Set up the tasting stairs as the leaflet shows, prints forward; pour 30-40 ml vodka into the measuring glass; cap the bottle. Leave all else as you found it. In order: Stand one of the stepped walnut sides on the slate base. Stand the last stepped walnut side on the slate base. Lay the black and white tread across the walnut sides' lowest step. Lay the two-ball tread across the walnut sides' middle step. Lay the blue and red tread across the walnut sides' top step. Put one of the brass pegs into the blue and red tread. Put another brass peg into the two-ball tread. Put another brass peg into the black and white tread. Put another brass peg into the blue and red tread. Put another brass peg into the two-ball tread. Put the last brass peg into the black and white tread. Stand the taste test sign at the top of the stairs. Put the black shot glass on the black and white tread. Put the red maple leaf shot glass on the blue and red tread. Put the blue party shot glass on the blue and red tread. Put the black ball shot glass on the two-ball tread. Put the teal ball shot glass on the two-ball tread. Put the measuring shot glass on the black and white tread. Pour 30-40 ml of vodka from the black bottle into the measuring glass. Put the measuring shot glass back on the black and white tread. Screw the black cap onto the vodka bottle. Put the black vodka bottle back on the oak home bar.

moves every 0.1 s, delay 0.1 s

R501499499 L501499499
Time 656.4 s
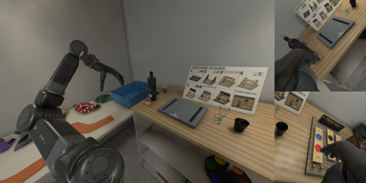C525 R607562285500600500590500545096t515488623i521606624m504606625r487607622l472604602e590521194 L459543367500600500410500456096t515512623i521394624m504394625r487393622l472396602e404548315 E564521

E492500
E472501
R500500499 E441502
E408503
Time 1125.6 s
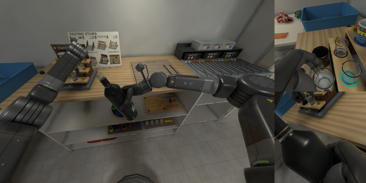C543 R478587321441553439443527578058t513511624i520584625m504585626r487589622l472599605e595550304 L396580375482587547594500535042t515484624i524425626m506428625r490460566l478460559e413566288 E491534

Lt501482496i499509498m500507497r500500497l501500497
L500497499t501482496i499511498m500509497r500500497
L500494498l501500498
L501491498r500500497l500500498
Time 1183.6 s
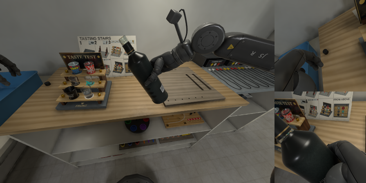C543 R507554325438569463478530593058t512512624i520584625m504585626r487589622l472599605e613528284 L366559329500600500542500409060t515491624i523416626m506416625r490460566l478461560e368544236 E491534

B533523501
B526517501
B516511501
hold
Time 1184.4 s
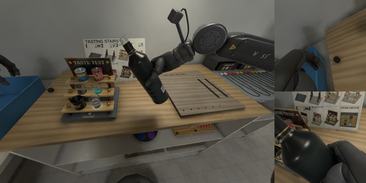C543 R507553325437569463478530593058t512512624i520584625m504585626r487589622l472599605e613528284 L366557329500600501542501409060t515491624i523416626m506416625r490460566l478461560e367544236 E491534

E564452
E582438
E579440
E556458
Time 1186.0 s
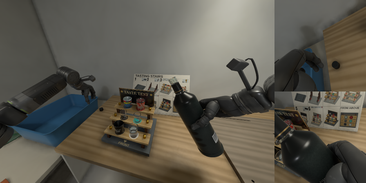C526 R545561313428569490516530594058t512512624i520584625m504585626r487589622l472599605e626535234 L418578385500600499503499400051t515487625i523419626m506421625r490460566l478461560e388554292 E514517

L506532534t500492499i500505499m500505499r500500498l501500498
L506531533t500499500i500502500m500501500r501500500l501500500
L505530525i500501500e522509516
L503526515r500500501l500500501e514507510
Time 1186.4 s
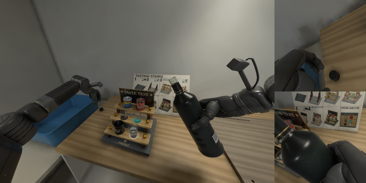C526 R545561313428569490516530594058t512512624i520584625m504585626r487589622l472599605e626535234 L420592399500600499503499400041t515481624i523424625m506425625r490460565l479461559e397558301 E514517

L501516506m500499500
hold
hold
hold
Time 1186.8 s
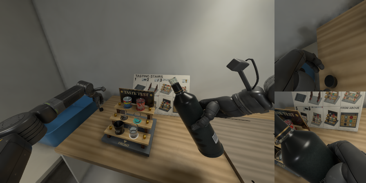C526 R545561313428569490516530594058t512512624i520584625m504585626r487589622l472599605e626535234 L421600404500600500503500400044t515483625i523424626m506423625r490460566l479461560e401560303 E514517

L500507499
L501515500
L500516499
L500512499
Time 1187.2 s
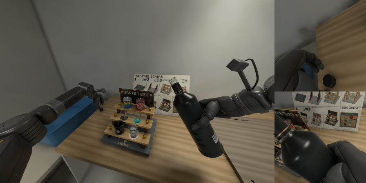C526 R545561313428569490516530594058t512512624i520584625m504585626r487589622l472599605e626535234 L421603404500600500503500400045t515483625i523424626m506423625r490460566l479461560e401562304 E514517

L500510498
L501507499
L500503499
hold
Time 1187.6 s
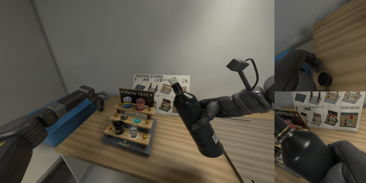C526 R545561313428569490516530594058t512512624i520584625m504585626r487589622l472599605e626535234 L421608404500600500503500400045t515483625i523424626m506423625r490460566l479461560e401564303 E514517

L500499498
hold
Lt500497500i500503500m500503500
Lt500494500i500506500m500505500
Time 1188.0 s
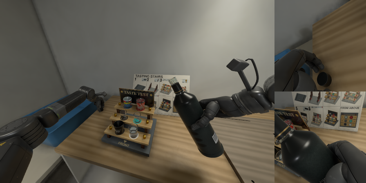C526 R545561313428569490516530594058t512512624i520584625m504585626r487589622l472599605e626535234 L421608404500600500503500400045t515483625i523424626m506423625r490460566l479461560e400564303 E514517

Lm500505500
Lt500495500i500506500m500505500
Lt500496500i500506500m500505500
Lt500496500i500506500m500505500
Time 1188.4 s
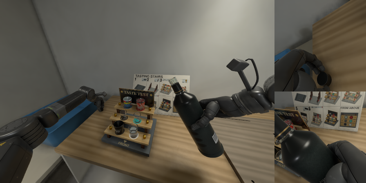C526 R545561313428569490516530594058t512512624i520584625m504585626r487589622l472599605e626535234 L421609404500600500503500400033t515478625i523430626m506429625r490460566l479461560e400564303 E514517

Lt500495500i500506500m500505500
Lt500500499i500501500m500505500
Lm500505500
Lt500497499i500504499m500501500
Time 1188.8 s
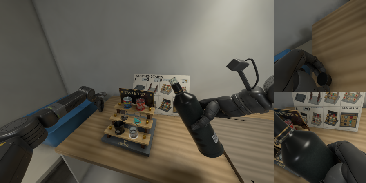C526 R545561313428569490516530594058t512512624i520584625m504585626r487589622l472599605e626535234 L421608404500600500503500400027t515475625i524434626m506434625r490460566l479461560e400564303 E514517

Lt501490499i500506499m500501499r500500499l500500499
Lt501485497i499508498m500502498r500500497l500500497
L500496499m500504498l501500497
L500487499t501487497m500505498r500500497
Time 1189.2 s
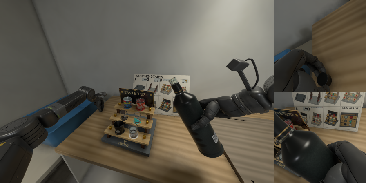C526 R545561313428569490516530594058t512512624i520584625m504585626r487589622l472599605e626535234 L421608404500600500503500400025t515475624i524435626m506435625r490460565l479461559e400564303 E514517

L500477499i499508498r500500497l501499497
L500472498
L501473498r500500497
L500482498r500500497l500500498
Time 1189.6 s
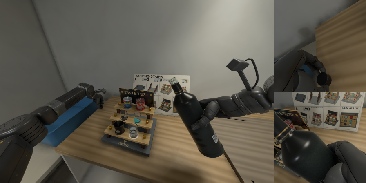C526 R545561313428569490516530594058t512512624i520584625m504585626r487589622l472599605e626535234 L421601404500600500503500400024t515474624i524435626m506435625r490460561l479460555e401561304 E514517

hold
Lt501487497i498509497r500499497l500500498
Ll500499498
Lt502486497m500506498
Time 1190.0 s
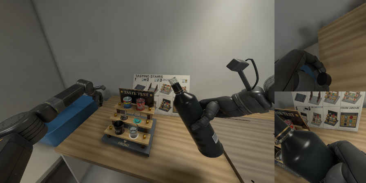C526 R545561313428569490516530594058t512512624i520584625m504585626r487589622l472599605e626535234 L421597404500600500503500400024t515474624i524435626m506435625r490460558l479460553e401560304 E514517

Lr500499499
R500497488 L503490490499500500500
R499497469 L507476475498498499500e485489489
R498496454 L510464463497496497500r499499499l500499499e480486485
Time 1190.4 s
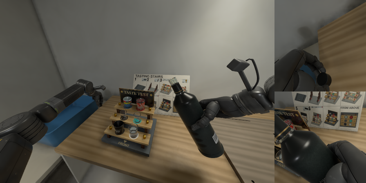C526 R545561312428569490516530594058t512512624i520584625m504585626r487589622l472599605e627536233 L421596402500600499503499400024t515475624i524435626m506436625r490459557l478459551e401559303 E514517

R497495449 L511461457497495497500e481486485
R497496450 L511462458496495497500e485487486
R497498452 L511463461495495497500
R498498464 L512463462495496497500
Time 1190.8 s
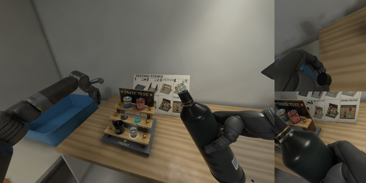C526 R543561292428569490516530594058t512512624i520584625m504585626r487589622l472599605e631539221 L426582387504600496510496401024t515475624i524435626m506436625r490458556l478458551e392554297 E514517

R499498481 L514463460496496497500
L516464460496495497500
L520465461495494497500
L526467463494494497500
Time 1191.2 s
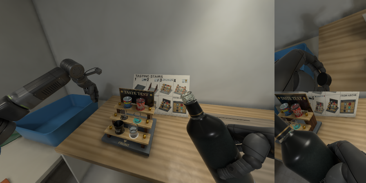C525 R543561283428569490516530594058t512512624i520584625m504585626r487589622l472599605e633542215 L432567371509599491516490402024t515475624i524435626m506436625r490458556l478458551e389549293 E514517

L531469464494494496500e509483503
L535471465494494496500e512480504
L537473467494494496500
L539475468495494496500e518476506
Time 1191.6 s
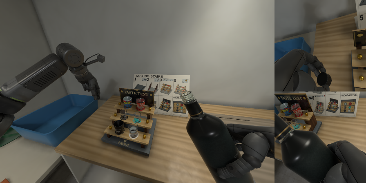C526 R543561283428569490516530594058t512512624i520584625m504585626r487589622l472599605e632541215 L444555356515598485524482405024t515475624i524435626m506436625r490458556l478458551e392542294 E514517

R501496499 L540476469495494496500e517468500
L540476469494494496500e518462495
L539477470494494496500e520461493
L539476470495493496500e522461491
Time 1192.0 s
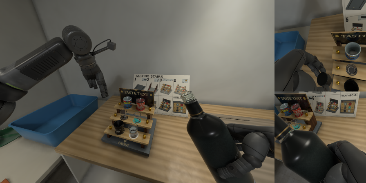C526 R543561283428569490515530594058t512512624i520584625m504585626r487589622l472599605e632541215 L461545343522595480532473409024t515475624i524435626m506436625r490458556l478458551e399530294 E514517

L539476470495493496500e523466492
L539477469495494496500e525468492
L538478470495494496500e526472493
L538477469495493496500e528476495
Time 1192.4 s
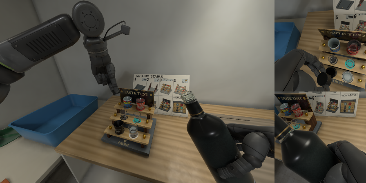C525 R543561283428569490515530594058t512512624i520584625m504585626r487589622l472599605e632541215 L476537333528593476538466414024t515475624i524435626m506436625r490458556l478458551e408515291 E514517

L539477469494493496500e530480496
L538477470494494496500e531481496
L538477469495494496500e532482494
L538477469495494496500e532483493
